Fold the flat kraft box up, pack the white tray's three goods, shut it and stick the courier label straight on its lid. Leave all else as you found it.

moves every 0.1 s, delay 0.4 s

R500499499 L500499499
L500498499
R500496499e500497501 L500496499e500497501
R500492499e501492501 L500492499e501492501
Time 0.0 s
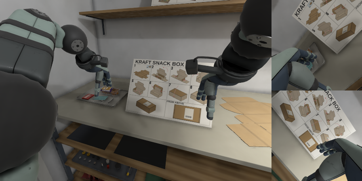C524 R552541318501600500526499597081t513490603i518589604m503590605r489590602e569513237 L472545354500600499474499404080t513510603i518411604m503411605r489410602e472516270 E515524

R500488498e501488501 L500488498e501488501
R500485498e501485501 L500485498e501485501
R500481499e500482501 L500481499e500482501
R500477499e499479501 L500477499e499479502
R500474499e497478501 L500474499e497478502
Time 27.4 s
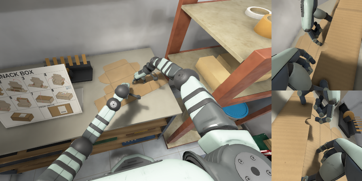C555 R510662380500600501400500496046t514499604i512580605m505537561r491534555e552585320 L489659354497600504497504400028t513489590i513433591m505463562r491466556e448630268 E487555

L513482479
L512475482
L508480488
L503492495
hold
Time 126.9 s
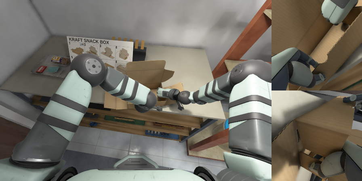C555 R546656358507563577400508503000t510532604i515540603m505538553r491536547e584560304 L513652332500600499506499400003t510472604i514451604m506461553r491464548e471554305 E500555

L453474505503513499500i500501500r500501502e434479497
L448476506503514499500t500499500m500500501e425484491
L447477505503514499500e419489483
L453480504504514499500e423496477
L471487502503509500500e451501483
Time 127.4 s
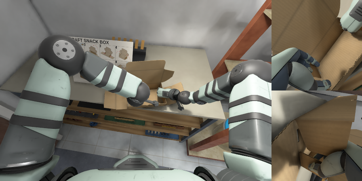C555 R546656358507563577400508503000t510532604i515540603m505538553r491536547e583560304 L507637332500600502500502400024t512486604i513436605m506464560r491466554e458541303 E500555

L489495501e481502493
hold
hold
hold
hold
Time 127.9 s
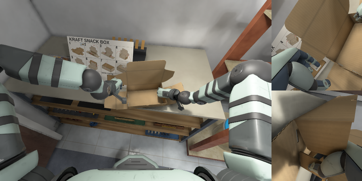C555 R547656359508563577400509503000t510532604i515540603m505538553r491536547e585560304 L482625336503600509475509404022t512485604i513437606m506464562r492467555e423535295 E500555

hold
L499501500
L499501500
hold
hold
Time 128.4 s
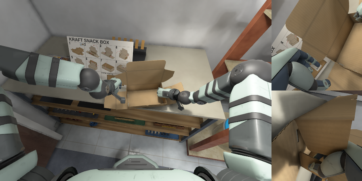C555 R546656358507563577400509503000t510532604i515540603m505538553r491536547e584560304 L481625336502600509475509404022t512485604i513437606m506464562r492467555e422536294 E500555

R501505498498499499500 L483510500500499494500t501503500i500496500
R500504499497499499500 L466521500500498489500t501504500
R498503499496499499500 L456526499500497487500t500504500i500496500
R498503499496499499500 L456526499500497487500
L458525500500498486500
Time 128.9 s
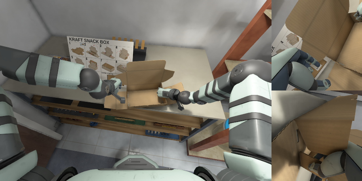C555 R546656358507563577400509503000t510532604i515540603m505538553r491536547e584560304 L481626336503600509474509404022t512485604i513437606m506464562r492467555e422536294 E500555

L460525500501498487500
L460525500501497487500
L462524500501497488500
L475515499501498492500
hold
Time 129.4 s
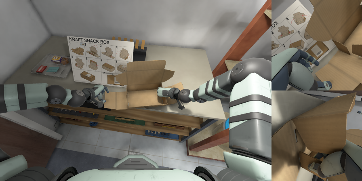C555 R546656358507566575400509501000t510532604i515540603m505538553r491536547e584558304 L459639336526596509483514402028t513489604i513433606m506464562r492467555e393555279 E500555

hold
hold
hold
hold
L502499500
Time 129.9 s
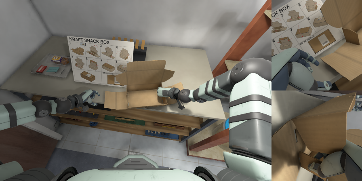C555 R547656359507566575400509501000t510532604i515540603m505538553r491536547e584558304 L447647336539592511488517402028t513489604i513433606m506464562r492467555e383567266 E500555

L503499500
hold
hold
hold
R500505499501500500500 L499515498500500497500
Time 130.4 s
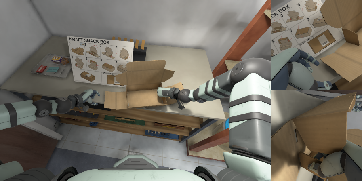C555 R546656359507566575400509501000t510532604i515540603m505538553r491536547e584558304 L447647336539592511488517402028t513489604i513433606m506464562r492467555e383567266 E500555

R500505499502500500500 L498530498500500494500
R500505499 L499537499501501492500
R500505499500499499500 L502534500502502492500
L511523500503504492500
R501505499 L519508501504506493500
L518491502504507496500e503505504
